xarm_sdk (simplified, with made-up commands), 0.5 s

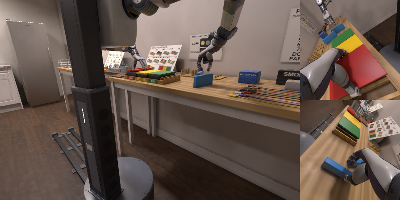R 386 -403 964, 0 0 -100, 34 94 0, 34, tips 15 22 124, 24 71 126, 7 72 125, -10 41 66, -22 39 59. L 461 157 930, -13 -9 -99, 19 98 -12, 96, tips 15 19 119, 21 -113 120, 5 -112 122, -12 -113 119, -28 -105 102. Base. Camera -542 -670 1069, 77 56 -30, 58 -82 -4
right.set_servo_cartesian([386.1, -403.0, 964.4, -180.0, 0.3, 160.4])
right.set_gripper_position(303)
right.move_thumb(15.3, 22.3, 124.2)
right.move_index(24.0, 71.4, 125.8)
right.move_middle(6.7, 71.6, 125.4)
right.move_ring(-9.7, 40.5, 66.2)
right.move_little(-21.6, 39.3, 59.2)
left.set_servo_cartesian([461.2, 156.8, 930.3, -173.2, -6.5, 168.4])
left.set_gripper_position(850)
left.move_thumb(15.1, 18.8, 118.9)
left.move_index(21.0, -113.4, 119.9)
left.move_middle(4.7, -112.3, 121.9)
left.move_ring(-12.2, -112.7, 119.0)
left.move_little(-27.9, -105.4, 101.6)
base.move(0.0, 0.0, 0.0)

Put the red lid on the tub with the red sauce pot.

right.set_servo_cartesian([386.6, -403.3, 963.9, -180.0, 0.2, 160.4])
right.set_gripper_position(306)
right.move_thumb(15.4, 22.3, 124.2)
right.move_ring(-9.7, 40.6, 66.4)
right.move_little(-21.4, 39.3, 59.2)
left.set_servo_cartesian([460.8, 155.6, 928.1, -173.3, -6.7, 168.4])
left.move_thumb(18.0, 22.4, 116.8)
left.move_index(21.1, -117.3, 117.5)
left.move_middle(4.5, -115.4, 119.9)
left.move_ring(-12.2, -115.7, 117.0)
left.move_little(-27.9, -108.4, 99.6)
base.move(0.0, 0.1, 0.0)
